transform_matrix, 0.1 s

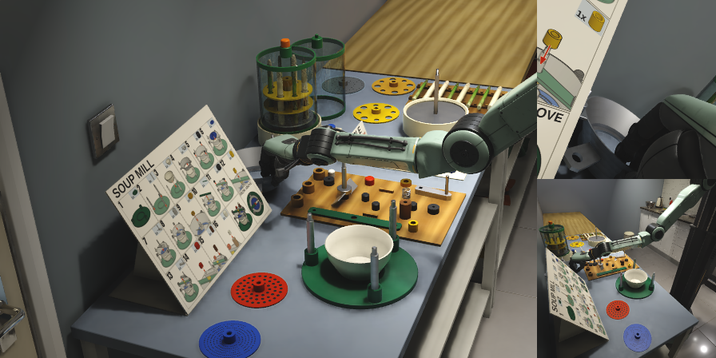R 878 -86 40, 33 -18 -93, 81 -45 38, 0, tips 19 49 148, 32 64 149, 7 66 149, -14 50 70. Base. Camera -66 1457 1059, 46 -74 -49, -87 -50 -6
matrix: 0.482 0.812 0.328 0.878 0.876 -0.447 -0.181 -0.086 -0.001 0.375 -0.927 0.040; gripper: 0.000; thumb: 0.019 0.049 0.148; index: 0.032 0.064 0.149; middle: 0.007 0.066 0.149; ring: -0.014 0.050 0.070
base: 0.000 0.000 0.000

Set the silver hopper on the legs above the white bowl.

matrix: 0.484 0.813 0.324 0.878 0.875 -0.449 -0.182 -0.086 -0.002 0.372 -0.928 0.041; thumb: 0.026 0.089 0.126; index: 0.026 0.044 0.139; middle: 0.006 0.047 0.139; ring: -0.014 0.050 0.069
